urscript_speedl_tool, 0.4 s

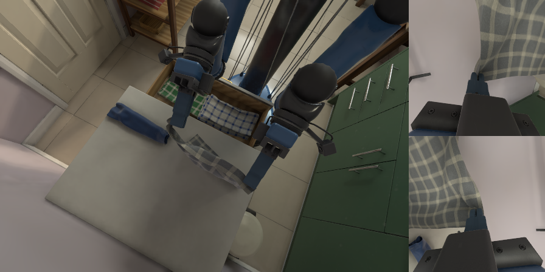R -26 390 154, -28 41 -87, -32 -89 -32, 2. L 132 390 27, -45 44 -78, 39 88 27, 2. Base. Camera 1521, 8 95 30, 100 -8 0

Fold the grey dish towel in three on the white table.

speedl(in_tool([0.015, 0.118, 0.031, -0.14, 0.06, -0.43]), a=5) # right
rq_move(255) # right
speedl(in_tool([-0.038, -0.077, -0.048, 0.20, -0.07, -0.41]), a=5) # left
rq_move(255) # left
set_base([0.000, 0.000, 0.000])
